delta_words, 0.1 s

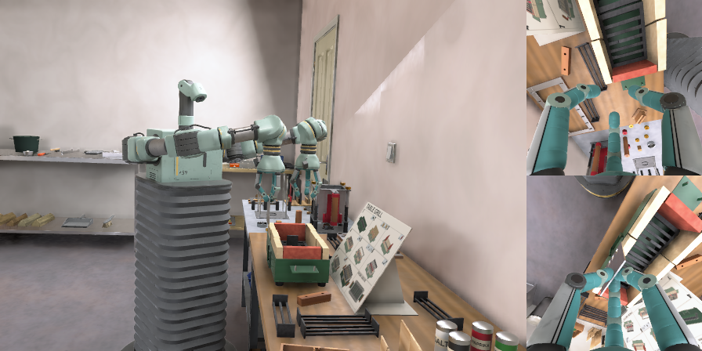R 33 267 1540, 0 100 0, 100 0 9, 0, tips 0 -9 146, 5 3 146, -5 3 146. L 172 268 1694, 0 100 0, -95 0 -32, 47, tips 0 32 146, 27 -16 147, -27 -16 146. Base. Camera 517, 1 12 99, 100 -4 0

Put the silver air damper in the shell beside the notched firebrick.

R up 1 open 30t500524484i472485474m530483474 L right 0 tipaway 0 close 1t500501500i500500500m500500500 B501508484
